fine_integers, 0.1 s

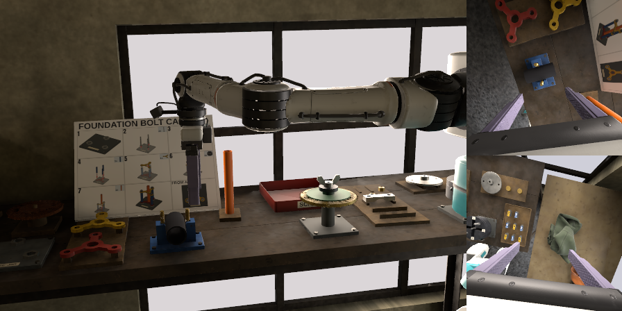R 347 -480 324, 0 0 -100, 0 -100 0, 128. L 368 646 132, 1 1 -100, 98 -20 0, 110. Base. Camera -718 797 471, 95 -22 -22, -23 -97 -3
34711,-47989,32352,31412,-5,-3,12800,36784,64563,13207,-24249,-19887,-178,11023,0,0,0

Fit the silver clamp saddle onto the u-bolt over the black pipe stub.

34732,-48000,32349,31417,-5,2,12800,36660,58500,14607,-25777,-17953,-65,10396,-1,6,2
